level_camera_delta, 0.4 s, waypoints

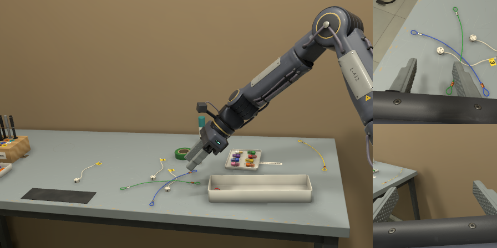R 826 425 881, -34 7 94, 94 -4 35, 110. L -28 543 1111, -71 70 -5, -7 0 100, 52. Base. Camera 641, -3 36 93, 100 7 0

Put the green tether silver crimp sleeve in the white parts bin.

R499500500500500500500 L342521539500507507500 B500500500
